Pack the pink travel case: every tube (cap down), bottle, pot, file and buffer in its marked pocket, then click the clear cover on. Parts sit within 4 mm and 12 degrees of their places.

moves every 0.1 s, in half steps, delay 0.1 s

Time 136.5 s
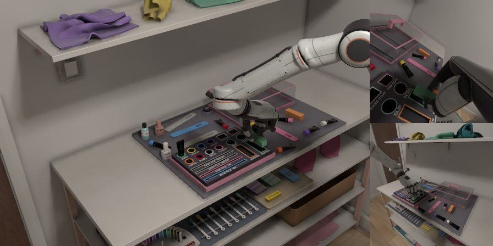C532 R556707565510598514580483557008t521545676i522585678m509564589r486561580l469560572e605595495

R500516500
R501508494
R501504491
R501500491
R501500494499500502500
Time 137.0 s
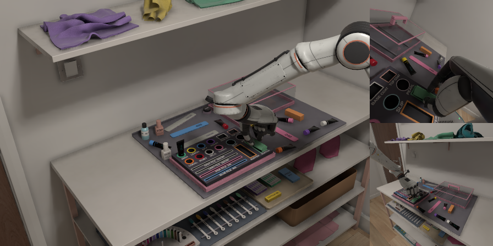C532 R556710564510598514580483558000t523553674i524576676m509564588r486561580l469560572e604596495

R504502500491500506500t499501501i500498500m500500501
R508506507483500513500t499495502i500503501m500500502r500500501l501499501
R510510511479500515500t499494502i499504501m500499505r500499503l501498503
R510512511480500514500m500499506r500498504l501498504
R505512508488500509500m500499505r500499504l501499504
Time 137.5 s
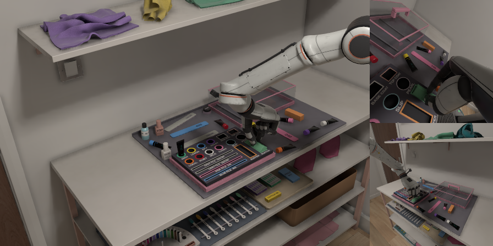C532 R556711565501600503581497559000t522552675i523578676m509563592r486560582l469558574e608593497

R502508504t500501500i500498500m500500504r500499503l501499503
R502508501
hold
R503508499r500500501
hold
Ri500498500
Rt500501500i500499500
Rt500499500i500501500r500500499
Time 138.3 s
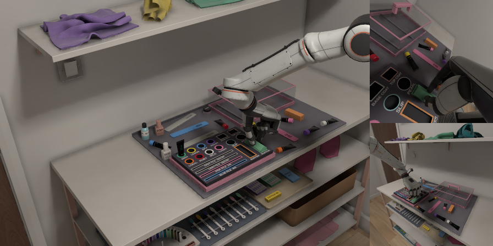C532 R557712565499600500581501559000t521550675i523579677m509562597r486559587l470557578e610593498

Ri500502500
Rt500498500i500503500
Rt500497500i499503500
Rt500494500i499509500m500500501r500500501l500500501
Rt500486501i498518501m500500503r500500503l500500502
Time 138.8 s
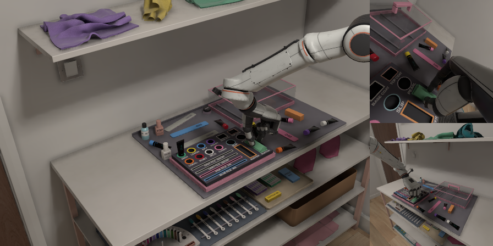C532 R557712565499600499581501559005t521546675i523582677m509563597r486559586l470557578e609593498

Rt500483501i498521501m500499505r500498504l501498504
Rt500488501i499511501m500499505r500498504l501498504
Rt500498500i500502500m500500503r500500503l500500502
Rt500503500i500497500m500500503r500500503l500500502
hold
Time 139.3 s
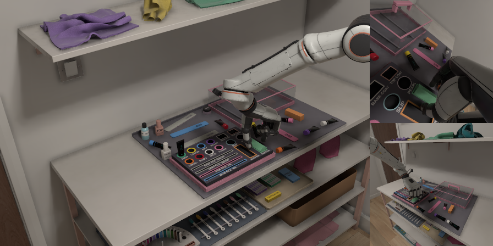C532 R557713565499600499581501559029t521531676i521601678m509562603r486557592l470555583e609593498

Rl500500502
R503494499t500501500
R503474499
R501452498
R500446500
R502456501
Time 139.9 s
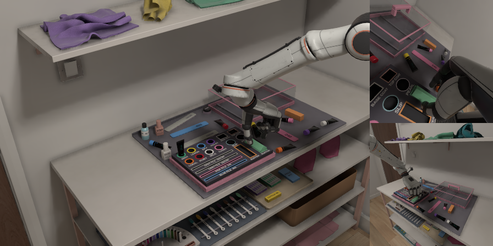C532 R557708565499600500581501559026t521533676i521600678m509561605r486557593l469555585e611591497

R502474501
R503490499
hold
hold
R522500525t500504500i500496500
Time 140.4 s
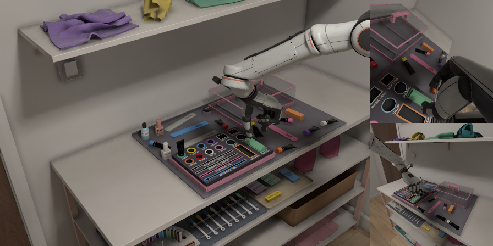C532 R557702565499600499581501559026t521533676i521600678m509561605r486557593l469555585e613589496

R543502552500498500500t500503500i500497500l501500499
R565504574500498500500t500501500i500499500l501500500
R572504586500498500500t500501500i500498500
R578504591500498500500t501507499i501492499m500500498r499501498l500501498
R577504593503498499500t500501500i500498500m499500500r499500500l500501500
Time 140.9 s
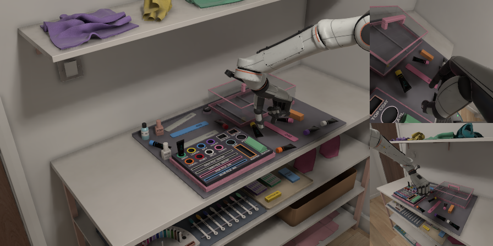C532 R571703582499600498580502561021t521536676i522597678m509561605r486557593l470555585e618588502

R578504591503496499500t500506499i500494499m500500498r500500499l500500498
R578504591t499497501i499503501m500500502r500500502l500499501
R578502591503498499500
R577502593
R576504590504498500500i500501500
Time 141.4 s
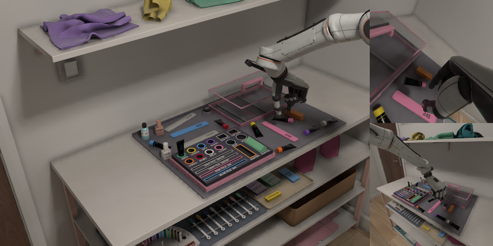C532 R591704607500600498578502563019t521538677i521595678m509561605r486557594l469555584e625589512

R572504586
R559502568504498498500
R539502544504498498500
R519500523
hold
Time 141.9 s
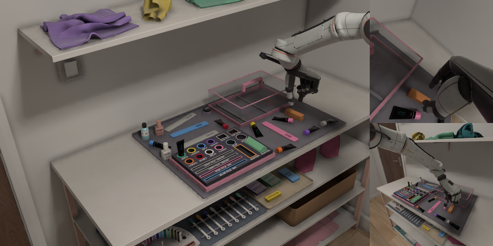C532 R606706626500600499577501564020t521537677i522596678m509561606r486557594l469555584e631594522

R501496498
hold
hold
hold
R499498497
R498498496
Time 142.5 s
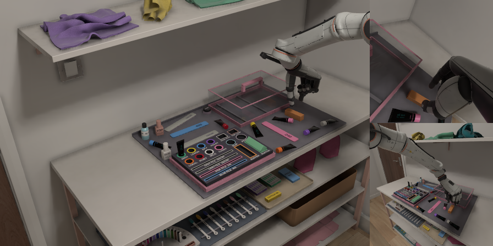C532 R607705626500600500577500564020t521537677i522596678m509561606r486557594l469555584e631594522

hold
hold
hold
R492520505500498500500
R484540511
R487548511
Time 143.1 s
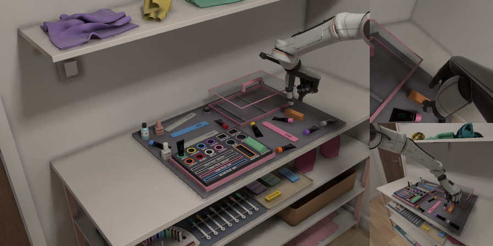C532 R606707626500600500576500564020t521537677i522596678m509561606r486557594l469555584e630595523

R493544508
R497538501
R499528497
R501512498502498501500
R501502498
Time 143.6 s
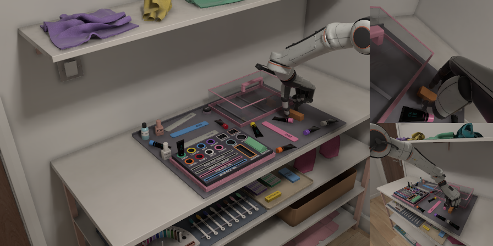C532 R603719628500600500576500565020t521537677i522596678m509561606r486557594l469555584e627601527

hold
hold
Rt501504500i500496500
Rt501506500i500494500
Rt500506500i500494500
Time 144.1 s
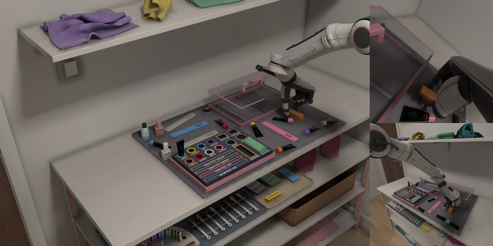C532 R603719628500600500576500565017t521539677i522594678m509561606r486557594l469555584e627601527

Rt500505500i500494500
Rt500505500i501494500
Rt500505500i501493500
Rt500503499i500495499
Rt501509497i501491497m500500497r500500497l501501498
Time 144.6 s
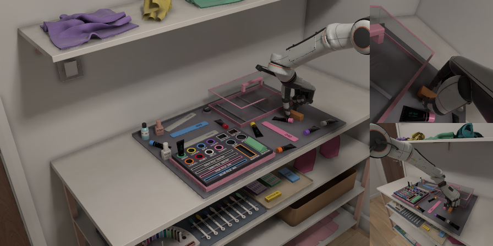C532 R603719628500600500576500565008t521545677i522587679m509561606r486557594l469555584e627601527

Rt501514495i502486495m500499495r500500496l501501496
Rt501516495i502485495r500500496
Rt501516495i502484495m500500495r500500496l501501496
Rt501516496m500500495r500500496l501501497
Rr500501496l501501497
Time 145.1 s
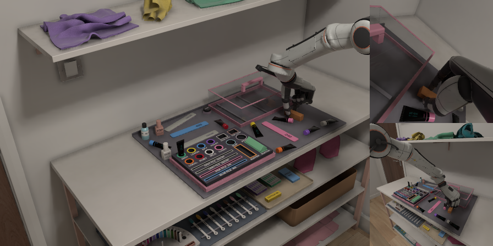C532 R603719628500600500576500565007t521546676i522586678m509561599r486557588l470557579e627601527

Rm500500496r500501496l500501497
Rm500500496r500501496l500501497
R501494498
R501480498m500500496r500501496l500501497
R499466495500496500500
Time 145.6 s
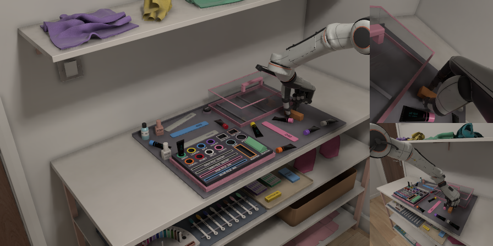C532 R603718628500600500576500565007t521546677i522586678m510561593r486558583l470558575e627601527

R476458478499476502500m500501497r499502498l500501498
R452458459497452501500
R438460448497438501500m500502498r499502499
R434466444496432502500
R430470441495430501500
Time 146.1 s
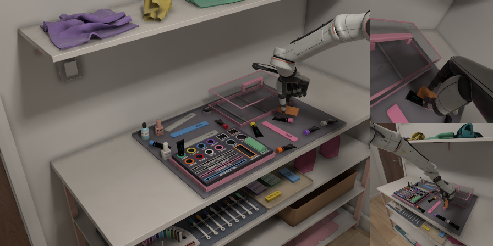C532 R593709620500600498546502589008t521546677i522586678m510563589r485560580l469560573e630591518

R430470441495430501500
R429470443495428501500
R431472444496430502500
R438474448496436502500
R444474454497444501500
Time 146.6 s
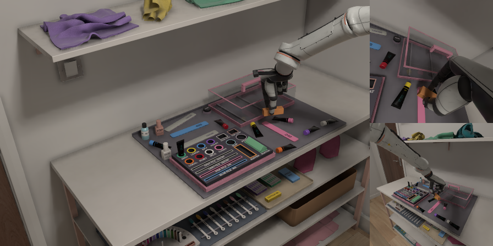C532 R574702604504600495482505598008t521546677i522586678m510564589r485561580l469560572e634582506

R449478457496448500500
R451482457495450501500
R457484460496450502500
R461486460497450501500
R465492458496452500500
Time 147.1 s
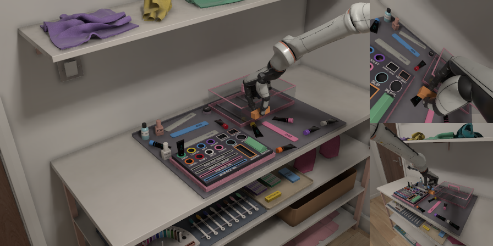C532 R560697593509600497438508578008t521546677i522586678m510564589r485561580l469560572e636579502

R467496454496452500500
R468498453496448500500
R473502448496444500500
R478508444497440498500
R481516439498434499500
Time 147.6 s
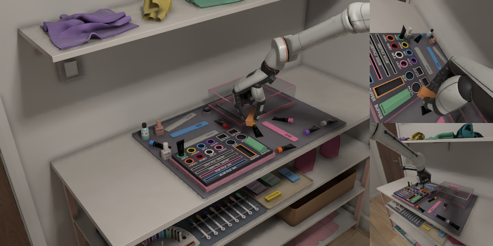C532 R552697580513599501408512538008t521546677i522586678m510564589r485561580l469560572e634580502

R483520436498432499500
R486522433497430498500
R488522432498430496500
R486522433499430497500
R488520439499436497500
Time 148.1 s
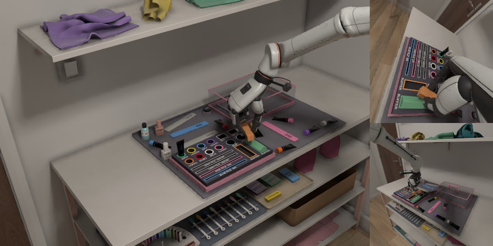C532 R548702564514598511405516475008t521546677i522586678m510564589r485561580l469560572e631582504

R492516451497448498500
R496512467497466498500
R499506483498484499500
hold
hold
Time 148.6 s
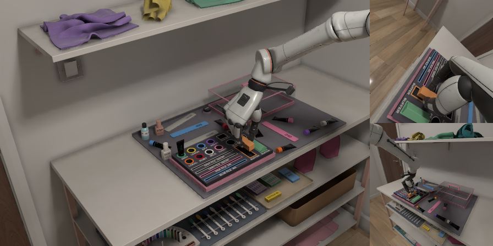C532 R546705555510598516419518444008t521546677i522586678m510564589r485561580l469560572e626584504

hold
R503498499497500501500
hold
R503510499500504500500
R505524499503510499500
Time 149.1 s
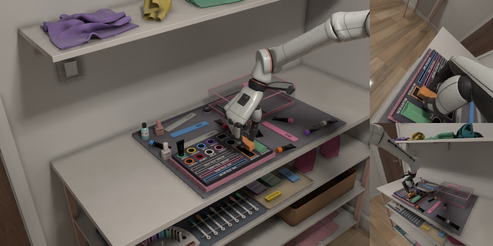C532 R546706555510598514419517444008t521546677i522586678m510564589r485561580l469560572e626585505

R507526497503510499500
R504516498
R500508496
R501504491
R501502491t503516495
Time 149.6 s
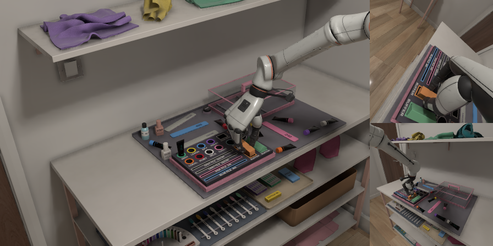C532 R546711554512598515416518449008t521546677i522586678m510564589r485561580l469560572e625585505

R500500493
R503500499494500506500
R507502504484500511500
R508504510480500514500
R508508510480500514500
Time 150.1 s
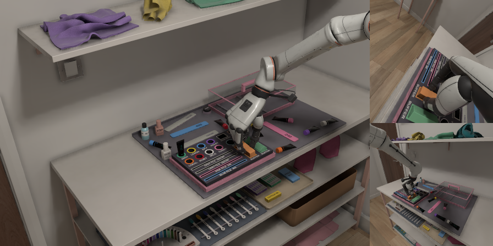C532 R547712553507599508415510448008t521546676i522586678m510564589r485561580l469560572e626586507

R508506507487500511500
R505506508
R502502504
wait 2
Rt502509498i502491498
Rt500502500i500498500
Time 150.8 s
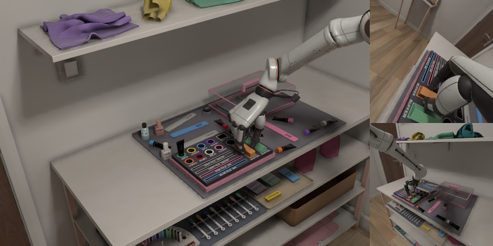C532 R547713554501600500415500447008t521546676i522586678m510564589r485561580l469560572e626589512

Rt500499500i500501500
Rt500499500i499501500
Rt500498499i499502499
Rt500498500i499503500
Rt500493500i499509500m500498504r500499502l501498503
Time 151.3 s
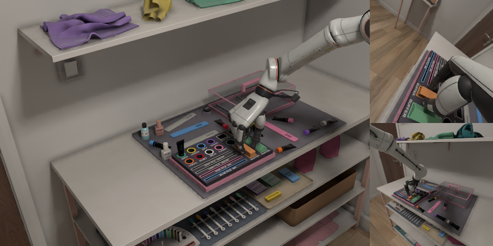C532 R547713554501600500415500447011t521543677i522588678m510564589r485561580l469560572e626589512

Rt500490500i499514500m499499506r501495505l501497504
Rt501492500i500515499m500496508r500498508l501497508
Ri500511499m499500509r500499506l500499505
Rt500499500m500500509r500500504l500499503
Rm499502507r500500503l500500502
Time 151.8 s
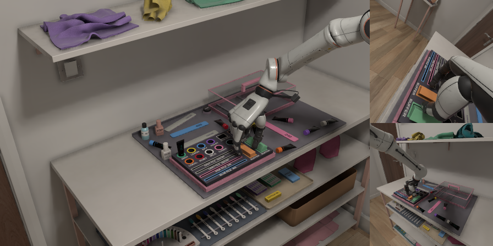C532 R547713555501600500415501447027t522534676i521604677m509560598r486558588l469556580e626589512

Ri500497501r500500503l501500502
Rt500503500i500500501r500500504l501500504
Rt501507499i501495500m500500498r500500501l501500501
Rt501508499i501494499m501500495r500501497l501501497
Rt500506499i500492499r500500496
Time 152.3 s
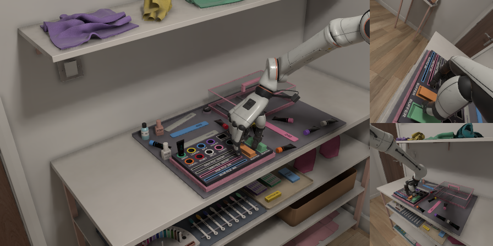C532 R547713554501600500415501447025t522537676i522605678m508562604r486557592l470556583e626589512

Rt500504499i500493499m500500495r500500496l501501496
Rt499492501i499500501m500500504r500499504l500499503
Rm500499505r500500503l500498504
R501490498m500499505r500500503
R503468499t500494501m499501503r500500502l500500502
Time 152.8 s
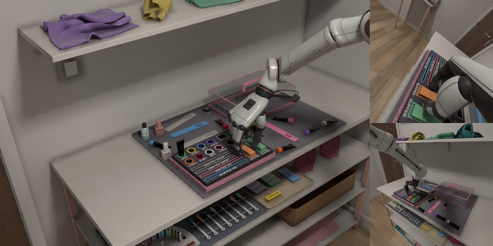C532 R547713554501600500415501447020t522538676i522599678m509561603r486557592l470555582e626589512

R503450499t500495501
R502446501t500499500
R501458498
R501478498t500501500
R501494498
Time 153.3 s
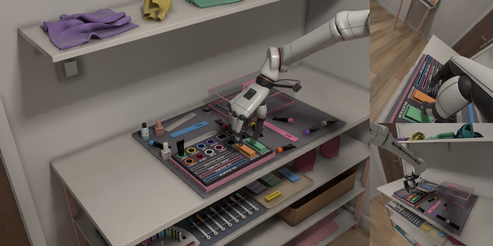C532 R547703555500600501415501447026t521533676i521600678m508562605r486557593l470555584e629585508

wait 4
R503498499
hold
hold
R519474476
R534448455
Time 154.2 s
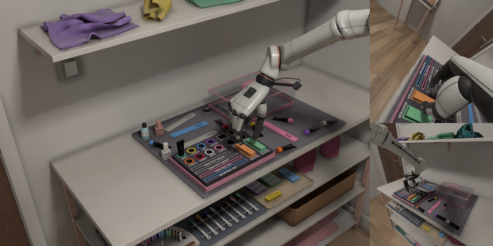C532 R547702555501600500415501447026t521533677i521600678m508562605r486557593l470555584e629585508

R535442449
R530454458
R516474477
hold
R501500498
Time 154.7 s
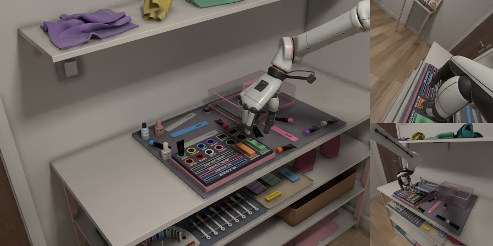C532 R555691544500600501415501448026t521533677i521600678m508562605r486557593l470555584e638576497

hold
B501500500
B509500500
B524499500
B539498500
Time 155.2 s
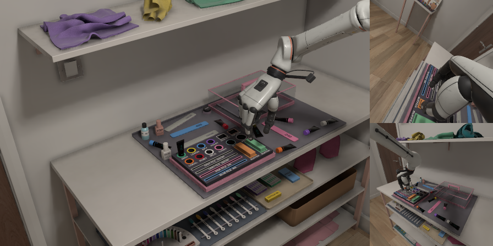C532 R554691545501600501415501447026t521533677i521600678m508562605r486557593l470555584e637577498

B549497500
B552497500
B549498500
B539499500
B525499500
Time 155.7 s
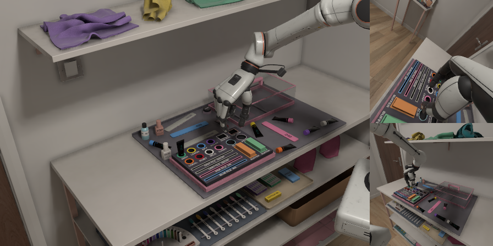C532 R532691559501600500415501447026t521534677i521600678m508562605r486557593l470555584e616577512

hold
hold
hold
hold
hold
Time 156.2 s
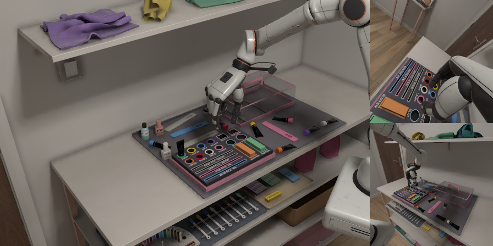C532 R528690562501600500415501447026t521534677i521600678m508562605r486557593l470555584e611576515

hold
hold
R503500499
R503510499e500512500
R501528498e500530500
R501542498e499542502
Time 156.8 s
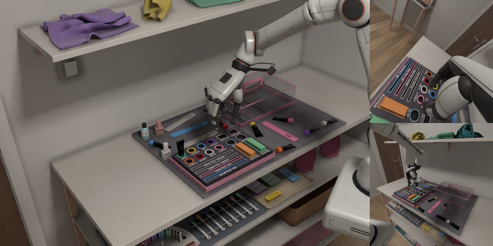C532 R527692562501600500415501447026t521534677i521600678m508562605r486557593l470555584e611577515

R501548498e498544503
R503546499e498542503
R503542499e499540502
R503536499e500538500
R503526499e502536497
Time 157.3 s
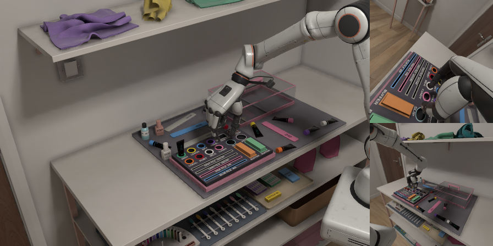C532 R527704562501600500415501447026t521534677i521600678m508562605r486557593l470555584e610589516

R503512499e503524495
hold
hold
hold
hold
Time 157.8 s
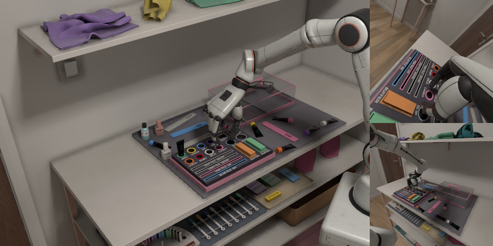C532 R528708562501600500415501447026t521534677i521600678m508562605r486557593l470555584e611594515

R474496512500520500500t500498500i500501500
R444492527500540500500
R422490537500554500500
R414488542502560501500
R414488542502560504500
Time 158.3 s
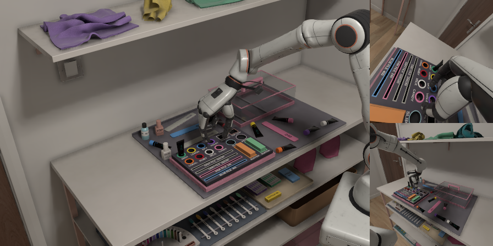C532 R517707567502600499404502470029t521532677i522601678m508562605r486557593l470555584e608595516

R418488539502558504500
R424488536503554502500
R433488530505548503500
R439490528505544503500
R441490528505540503500
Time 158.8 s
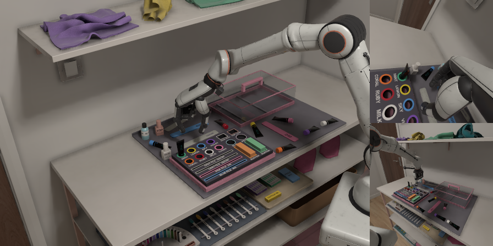C532 R496705578502600498402503522029t521532677i522601678m508562606r486557593l470555584e600598516

R441490528505540503500
R442490526505540503500
R442492526503540502500
R440492527503542502500
R437492530504544500500
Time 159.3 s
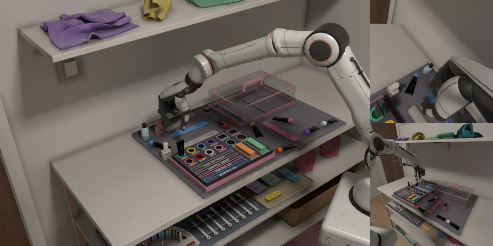C532 R480703585501600498418502557029t521532677i522601678m508562605r486557593l470555584e590605517

R437490530504544500500
R440490529504542500500
R443490529504540500500
R446492528504538500500
R454496521503532499500
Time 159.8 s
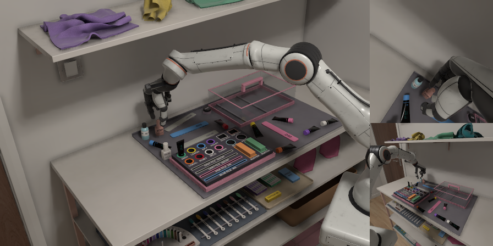C532 R463701594500600498447502585029t521532677i522601678m508562606r486557593l470555584e574620520

R464496518503526499500
R477496512503518499500
R491498504502508501500
hold
hold
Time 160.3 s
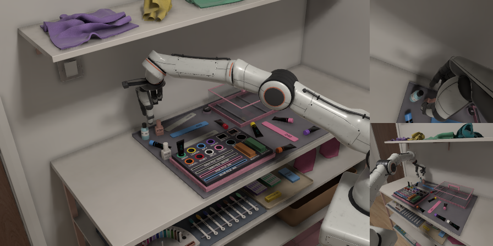C532 R454700598500600499466501594029t521532677i522601678m508562606r486557593l470555584e563639522

hold
hold
R490518497
R481540493
R482554491
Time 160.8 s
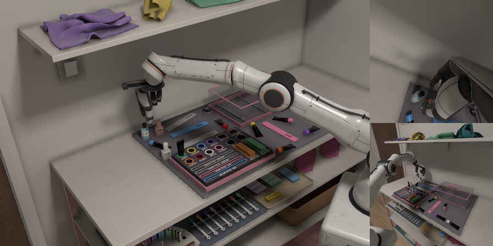C532 R453703597500600500466500594029t521532677i522601678m508562606r486557593l470555584e562640522

R490548497
R498538499
R501532498
R503516499
hold
